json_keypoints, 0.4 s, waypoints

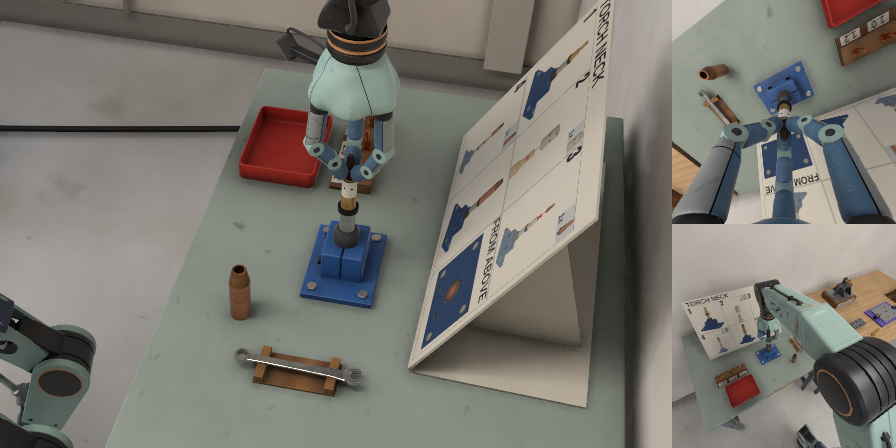R 540 -122 160, 0 0 -100, 92 40 0, 5, tips 0 -10 147, 9 6 146, -9 5 147. Camera 526 -1018 907, 0 73 -68, 100 3 4
{"arm": {"points": [539.5, -121.7, 279.5, 528.6, -126.9, 159.5, 551.2, -116.9, 159.6], "thumb": [0.0, -10.1, 146.6], "index": [8.7, 5.9, 146.4], "middle": [-8.9, 5.5, 146.7]}}

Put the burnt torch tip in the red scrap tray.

{"arm": {"points": [540.0, -121.5, 279.8, 537.4, -131.7, 159.8, 542.4, -112.3, 159.7], "thumb": [0.0, 0.3, 141.0], "index": [-3.7, -4.5, 137.9], "middle": [5.6, -1.6, 138.3]}}
